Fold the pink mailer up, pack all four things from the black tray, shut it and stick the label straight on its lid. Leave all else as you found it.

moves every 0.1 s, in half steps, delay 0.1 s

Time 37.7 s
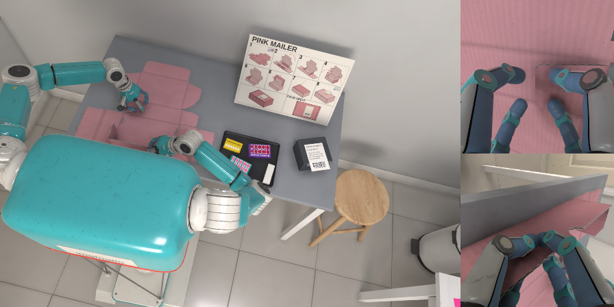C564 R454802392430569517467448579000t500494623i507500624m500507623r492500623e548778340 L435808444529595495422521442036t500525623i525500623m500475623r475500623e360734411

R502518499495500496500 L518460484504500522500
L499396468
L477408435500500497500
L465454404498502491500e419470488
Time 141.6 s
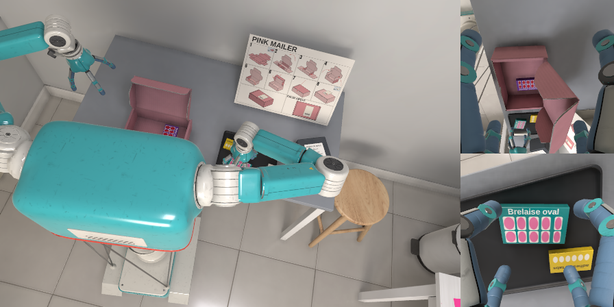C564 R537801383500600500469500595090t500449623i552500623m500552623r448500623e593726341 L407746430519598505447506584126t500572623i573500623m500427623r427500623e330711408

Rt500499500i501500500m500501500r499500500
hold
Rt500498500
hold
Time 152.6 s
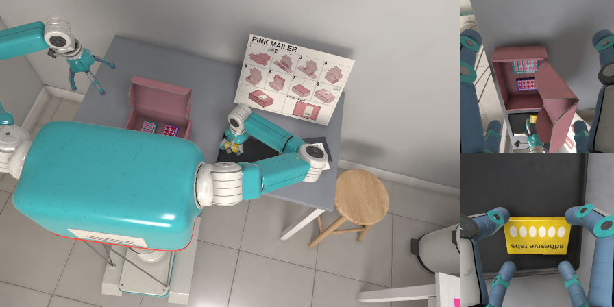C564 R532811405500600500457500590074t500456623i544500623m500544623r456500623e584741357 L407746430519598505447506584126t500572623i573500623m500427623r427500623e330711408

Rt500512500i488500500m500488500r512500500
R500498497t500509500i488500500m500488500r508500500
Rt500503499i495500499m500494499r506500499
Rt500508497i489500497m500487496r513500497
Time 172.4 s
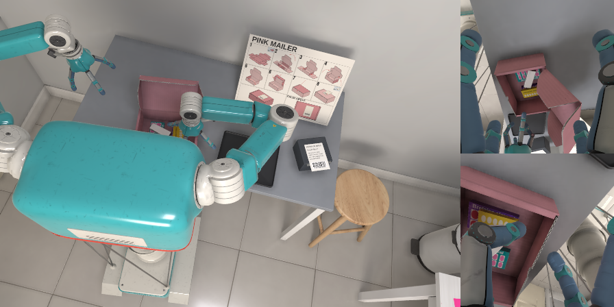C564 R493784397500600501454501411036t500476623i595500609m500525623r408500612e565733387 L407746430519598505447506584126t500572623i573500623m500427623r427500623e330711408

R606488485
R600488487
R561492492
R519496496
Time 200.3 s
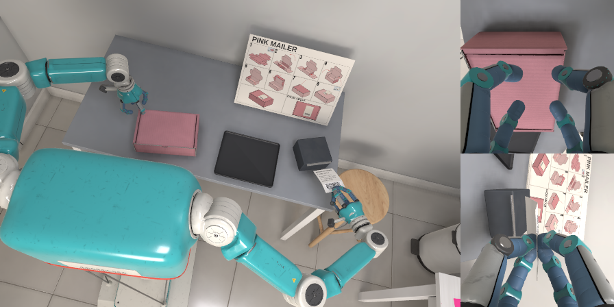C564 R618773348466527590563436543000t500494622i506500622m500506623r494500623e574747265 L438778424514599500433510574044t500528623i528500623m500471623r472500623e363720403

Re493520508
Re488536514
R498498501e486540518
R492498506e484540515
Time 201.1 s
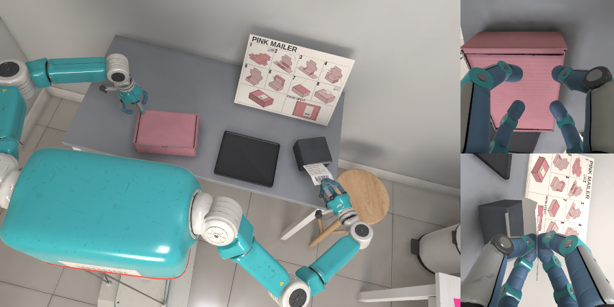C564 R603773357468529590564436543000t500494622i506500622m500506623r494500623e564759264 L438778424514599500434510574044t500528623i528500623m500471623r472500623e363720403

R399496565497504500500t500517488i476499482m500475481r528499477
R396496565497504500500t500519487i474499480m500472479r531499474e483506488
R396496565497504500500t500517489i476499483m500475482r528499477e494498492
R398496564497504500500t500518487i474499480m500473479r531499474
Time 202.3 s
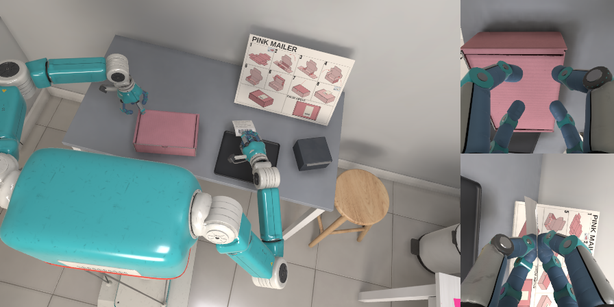C564 R538773399477536590568439541000t500494622i506500622m500506623r495500623e557775280 L438778424514599500433510574044t500528623i528500623m500471623r472500623e363720403

R396496555496506498500t500514491i480499487m500479486r525499481
R392496546496506498500
R385496523497504500500
R381496501497504500500
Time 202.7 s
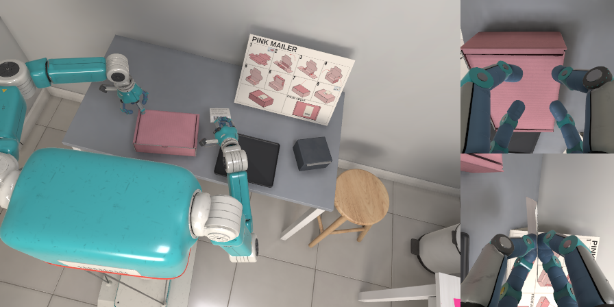C564 R514773410481539590569440540000t500494622i506500622m500506623r494500623e539789300 L438778424514599500433510574044t500528623i528500623m500471623r472500623e363720403

R378496491496504498500
R378496491496504498500
R380496493497504500500
R381498491497504500500e402490499 L503500500500500497500
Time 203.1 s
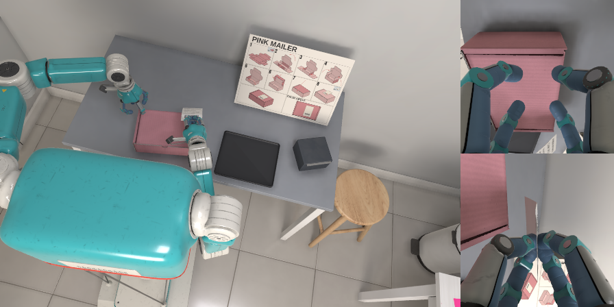C564 R488773409484541590570441539000t500494622i506500623m500506623r494500623e514793304 L438778424514599499434510574044t500528623i528500623m500471623r472500623e363720403

R388508491497504500500e437490502 L522508509499500486500
R407520492497502500500e480496510 L542520519498500474500
R448536497i480499486r525499481e508502501 L551526525497498470500
R485546496i480499486r525499480e519502486 L550522523497498470500
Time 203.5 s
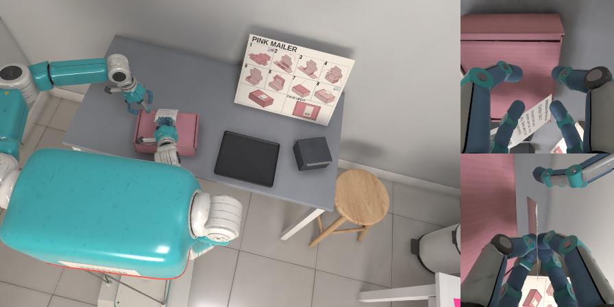C564 R466777407487543589571442539000t500494622i506500622m500506623r494500623e500792304 L446782428529596498436521574044t500528623i528500623m500471623r472500623e364726403

R498542491i480499486r525499480e518502477 L530512513500500480500
R500534487500500500500i480499486r525499480e514500475
R501530484i480499486r525499481e511500474
R501526484i480499486r525499481
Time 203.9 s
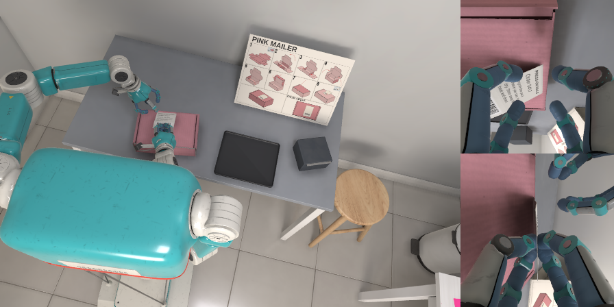C564 R465785405487543589571442539000t500494622i506500622m500506623r494500623e503792301 L450784430538593498438527574044t500528623i528500623m500471623r472500623e365729402

R500514490i480499486r525499481 L502498499
Ri480499486r525499480
Ri480499486r525499480
R500498500i480499486r525499480
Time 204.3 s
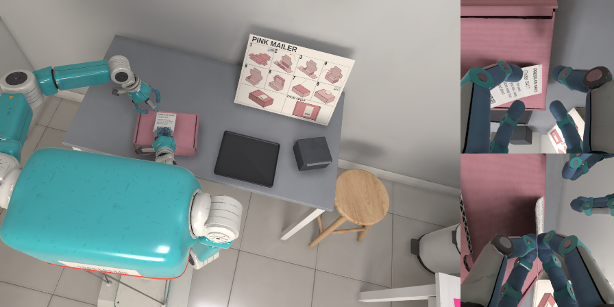C564 R465788404487543589571442539000t500494622i506500622m500506623r494500623e504792297 L450784430538593498438526574044t500528623i528500623m500471623r472500623e365729402

R500498497i480499486r525499480 L500498497t500496500i497500500m500504500r503500500
R503498490500502500500i480499486r525499480 L506498491501500504500t500495500i496500500m500505500r504500500
R504500485499504498500i480499486r525499480 L510500487500500507500t500495500i496500500m500505500
R504510485500504497500i480499486r525498480 L514502485500500510500t500495500i496500500m500505500r504500500
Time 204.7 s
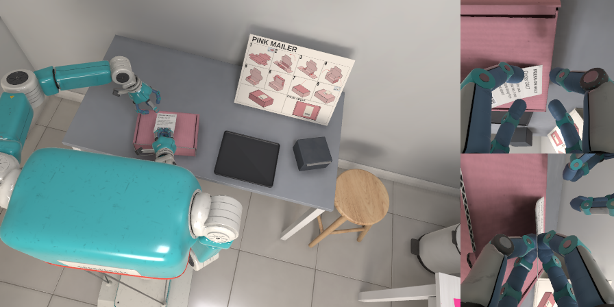C564 R466788403488543589572442538000t500494622i506500622m500506623r494500623e504792296 L451784429536593498438525574037t500525623i526500623m500475623r474500623e365729402

R500520490i480499486r525498480 L512502486500500510500t500495500i496500500m500505500r504500500
R500516493i480498486r525498480 L507500490t500495500i496500500m500505500r504500500
Ri480498486r525498480 L507500492499500506500t500495500i496500500m500505500r504500500
Ri480498486r525498480 L528514487500500527500t500495500i496500500m500505500r504500500
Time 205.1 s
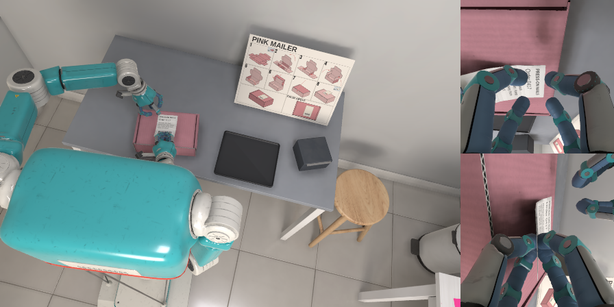C564 R466792401489543589572441537000t500494622i506500622m500506623r494500623e503791293 L453785427531595498436522574026t500519623i522500623m500480623r478500623e369728403

Ri480498486r525498480 L553528478503500548500t500495500i496500500m500505500r504500500
Ri480498486r525498480 L561534475504500542500t500495500i496500500m500506500r504500500
Ri480498486r525498480 L548534474503500528500t500495500i496500500m500506500r504500500
Ri480498486r525498480 L524532485502500513500t500495500i496500500m500506500r504500500
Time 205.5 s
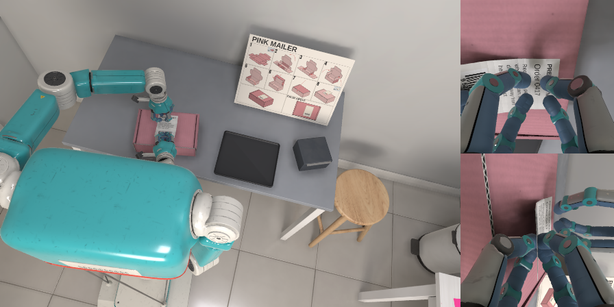C564 R466792401489543589571441537000t500494622i506500622m500506623r494500623e504791292 L464792422502600499432502574012t500512623i517500623m500487624r483500623e395727401

Rt500510493i485499490m500484490r520499486 L508526494t500495500i495500500m500506499r505500500
R500496500t500504498i495500497m500494497r507499496 L502514499500500500500t500495500i495500500m500506499r505500500
Rt500499500i501500500m500501500r499500500 Lt500496500i496500500m500505500
Rt500498500i502500500m500502500r498500500 Lt500496500i496500500m500505500r504500500
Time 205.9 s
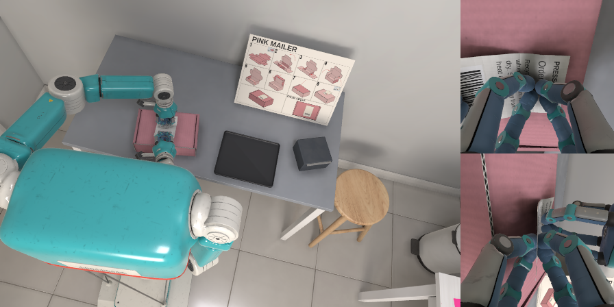C564 R466791401489543589571441537000t500493622i507500623m500507623r494500623e504791293 L465795422500600500432500574000t500506623i512500623m500492623r488500623e398728400

Rt500496500i503500500m500503500r497500500 Li495500500m500504500r504500500
Rt500495500i504500500m500504500r496500500 L498510497i495500500r504500500
Rt500486501i512500500m500512499r486500500 Li494500500r505500500
Rt500484501r483500499 Li493500499r506500499
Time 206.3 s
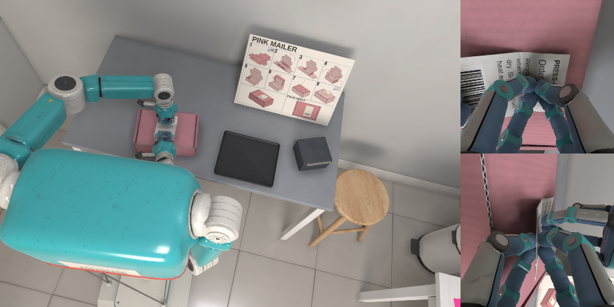C564 R466792401489543589571441537006t500492621i511500623m500511623r492500623e504791293 L465795422500600500432500574000t500505624i510500624m500494624r490500624e398728400

Rt500482502i508500500m500508500r482500500 Li493500499r506500499
Rt500481504r481500502 Li496500498m500504498r503500498
Rt500480505r480500503 Lt500489494i484500490m500516490r515500491
R499494496t500486505i499500500m500498500r487500504 Lt500481487i473500480m500527480r526500481
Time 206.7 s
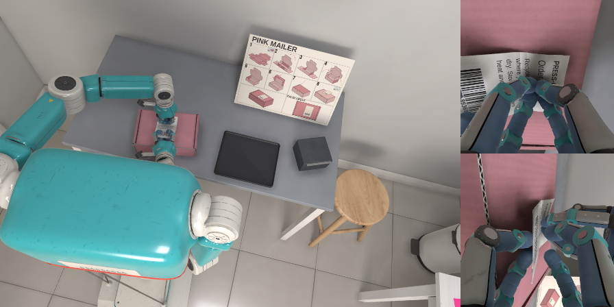C564 R466792401489543590571441537020t500486619i520500623m500520623r487500619e504791293 L465795422500600500432500574000t500505624i509500624m500494624r491500624e398728400

Rt500499502i489500495m500488495r502500500 Lt500477482i467500473m500533472r532500474
R502496499t500519493i478500488m500478488r522500491 Lt500478483i468500474m500532473r531500475
Rt500526488i472500482m500472481r532500483 Lr530500476
Rt500518490i480500487m500481486
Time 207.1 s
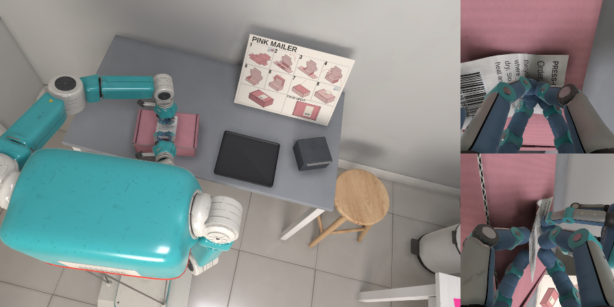C564 R467791401490543590571441537007t500486619i507500617m500506617r486500620e503791293 L465795422500600500432500574000t500504623i507500623m500496623r493500623e398728400

R496496498t500506498i488500494m500489494r516500491
Rt500500502i494500498m500495498r509500496
Rt500496503i499500500m500499500r503500499
Rt500494503i502500501m500502501r500500501
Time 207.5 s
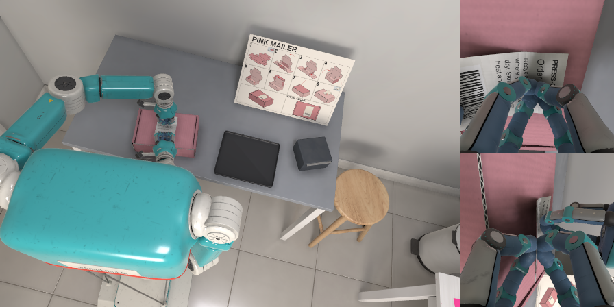C564 R467791401490543590571441537001t500492618i507500618m500506618r491500619e504791293 L465795422500600500432500574000t500504623i507500623m500496623r493500623e398728400

Rt500493503i504500502m500504502r498500501
Rt500495503
R496496501t500499501i499500500m500499500r499500500
Rt500501500i498500499m500498499
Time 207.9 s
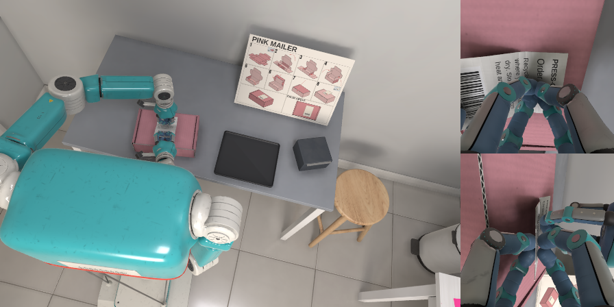C564 R467791401490543590571441537006t500490619i510500619m500510619r490500620e504791293 L465795422500600500432500574000t500504623i507500623m500496623r493500623e398728400

Rt500499500i500500499m500500499r499500500
R497496500t500497500i502500500m500502500r497500500
Rt500495500i504500500m500504500r496500500
Rt500489503i509500502m500509502r489500502
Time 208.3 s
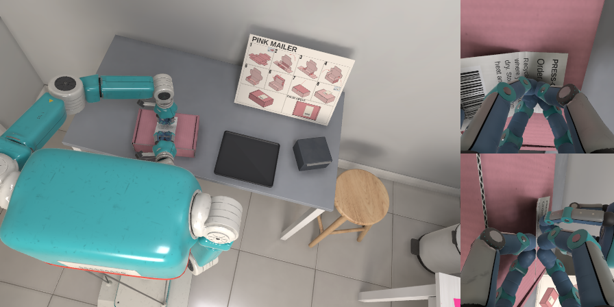C564 R466791401490543589571441537006t500490618i511500619m500510619r489500619e503791293 L465795422500600500432500574000t500504623i507500623m500496623r493500623e398728400

Rt500485504i510500503m500511503r486500503
Rt500481506i510500504m500510504r483500505
Rt500479507m500507503r481500506
R497496500t500478507i504500502m500504502r479500506
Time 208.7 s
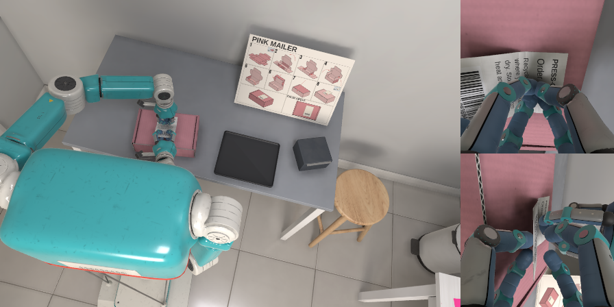C564 R466791401490543590571441537021t500486618i520500622m500520622r486500619e503791293 L465795422500600500432500574000t500504623i507500623m500496623r493500623e398728400

Rt500478507r478500506
Rt500492502i502500500m500502500r487500502e520504513
Rt500506499r503500499e538508524
R502500499t500510498m500501500r509500498e538506524
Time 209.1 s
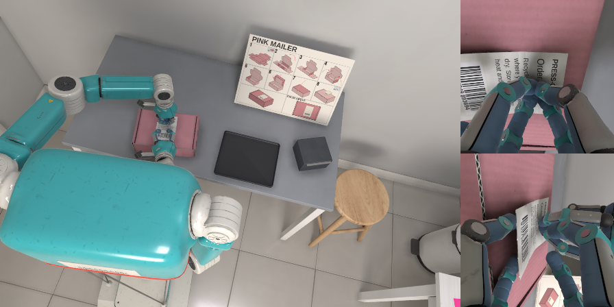C564 R466790401489543590571441537043t500467625i523500623m500523623r467500625e505791294 L465795422500600500432500574000t500504623i507500623m500496623r493500623e398728400

R502500489t500508499e517502500
R499498478t500504499e496496475
R498498474
R498500474
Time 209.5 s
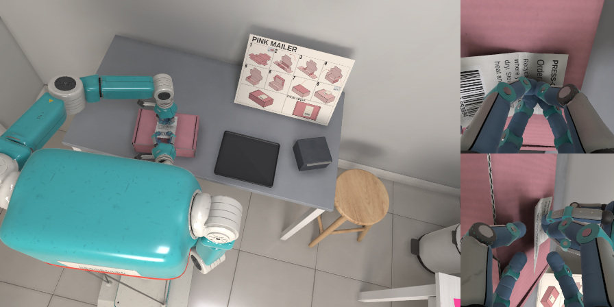C564 R466790398489543589572441537034t500476623i524500623m500524623r475500623e509792294 L465795422500600500432500574000t500504623i507500623m500496623r493500623e398728400

R500502473r501500500
R502498473
R526490481
R552482489 L497506500
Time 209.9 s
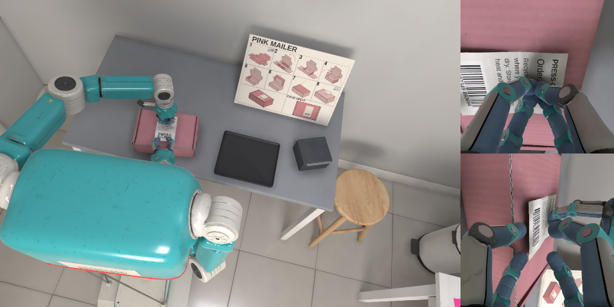C564 R467790392489543589571441537034t500476623i524500623m500524623r476500623e509791288 L465795422500600500432500574000t500504623i507500623m500496623r493500623e398728400

R565478494498500501500 L497490500
R567476500500498503500e566498505 L497474500500494500500t500479484i470500475m500531474r529500476
R576476515497484510500e615494534 L499472498500460500500t500487490i478500484m500521483r521500485
R586474531495470516500e664476560 L500486497498426501500t500504497i498500495m500501495r502500495
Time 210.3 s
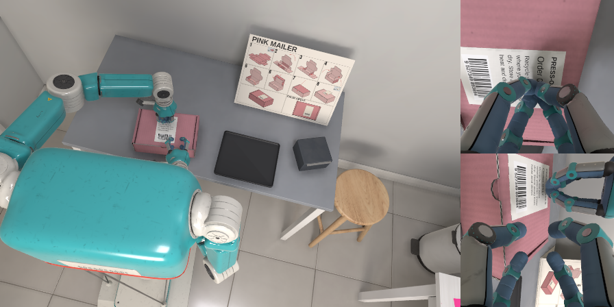C564 R480786391486544589572442539034t500476623i524500623m500524623r476500623e520790287 L465792422500600500428500570000t500504623i507500623m500496623r493500623e397727400

R590470543496462521500 L500494497498410501500t500515500i512500499m500486499r488500500
R588470544496462521500 L498496497500406503500t500516501i513500500m500484501r487500501
R580472537494466519500 L498496497500430503500m500486502e500498500
R570474530496470518500 L500496497500468500500
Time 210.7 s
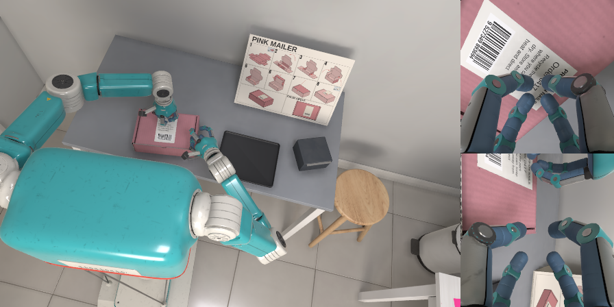C564 R498780400457542580565454560034t500476623i524500623m500524623r476500623e558779300 L465791421500600500401500512020t500518623i516500622m500484622r484500622e397727400

R560478527498472517500
R550482523498480511500
R530488513499492506500
hold
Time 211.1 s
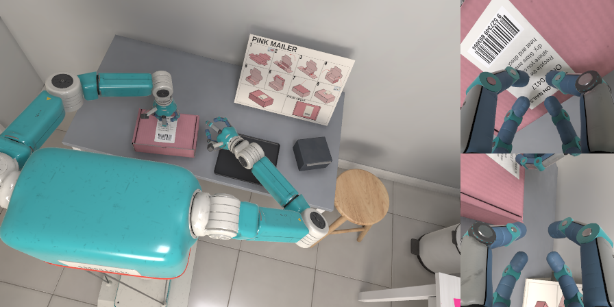C564 R510776406440539570558461572034t500476623i524500623m500524623r476500623e583753309 L465791421500600500400500504028t500521623i520500623m500479623r480500623e397726400

hold
hold
hold
hold
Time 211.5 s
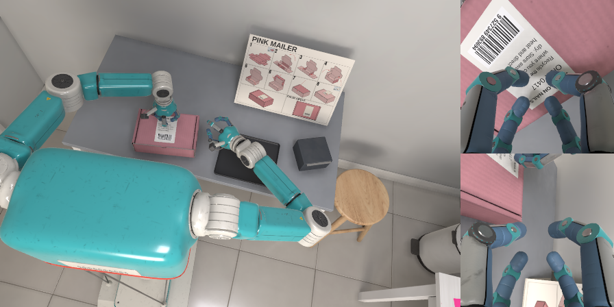C564 R510776406439538569558461572034t500476623i524500623m500524623r476500623e584751310 L465791421500600500400500505028t500521623i520500623m500479623r480500623e397726400

hold
hold
L500510500
L500522503500502500500
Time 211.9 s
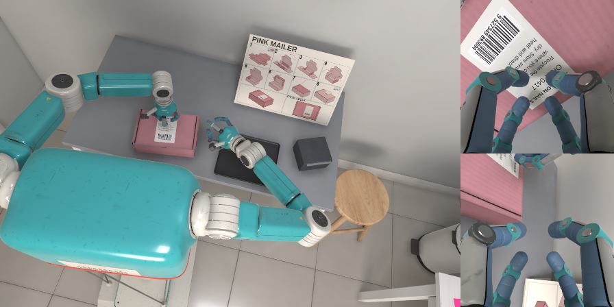C564 R510776406439538569558461572034t500476623i524500623m500524623r476500623e584751310 L465791421500600500400500505028t500521623i520500623m500479623r480500623e397726400

L499526506500504500500
L501524504
L501514502500502500500
L500510500r497500501
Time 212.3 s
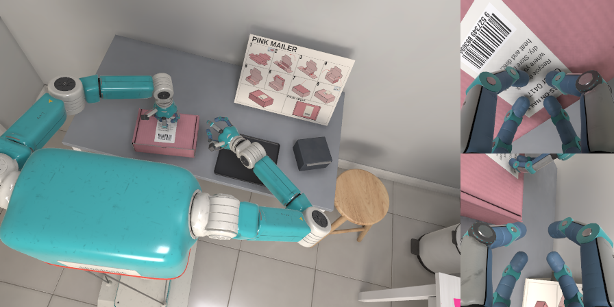C564 R510776405439538569558461572034t500476623i524500623m500524623r476500623e584751310 L465795422500600500400500506028t500521623i520500623m500479623r481500622e398729400

L500490500
L500472490
R499496498 L496472441
L489492398
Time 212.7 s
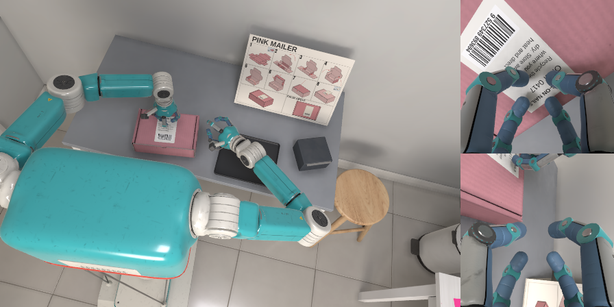C564 R510776406439538569558462572034t500476623i524500623m500524623r476500623e584751310 L465792420500600500400500507028t500521623i520500623m500479623r479500623e397728400

L491512424r501500500
L497520472
L502522496
L502520499e505506496
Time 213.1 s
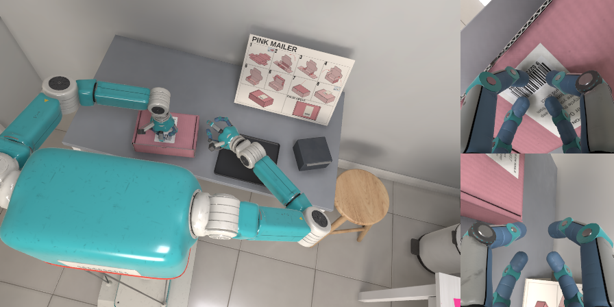C564 R510776406439538569558461572034t500476623i524500623m500524623r476500623e584751310 L464795408500600500400500507028t500521623i520500623m500479623r480500622e393731400

L500514497r499500501
hold
Lr498500501
hold
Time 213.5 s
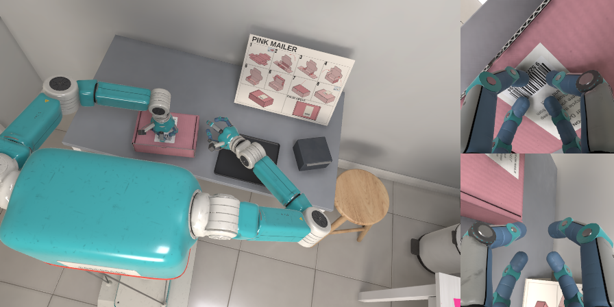C564 R510776405439538569558461572034t500476623i524500623m500524623r476500623e584751310 L464796408500600501400500507028t500521623i520500623m500479623r481500622e394730400

hold
L499486498t500499501r497500502
L493458498m500500501
L470434503499500496500r499500501
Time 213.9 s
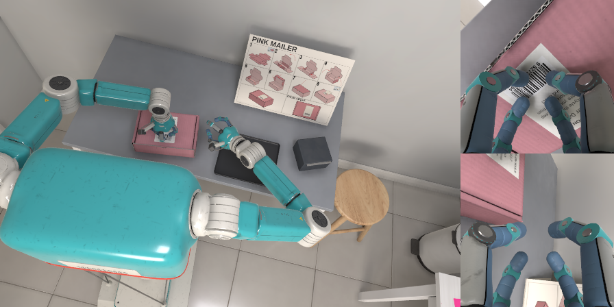C564 R510776406439538569558461572034t500476623i524500623m500524623r476500623e584751310 L464793407500600500400500507028t500521623i520500623m500479623r479500623e393729401

L439428505500500493500
L410440510500500490500t500500499r501500499
L391454511499500488500
L383462510498500487500m500500499e362478493
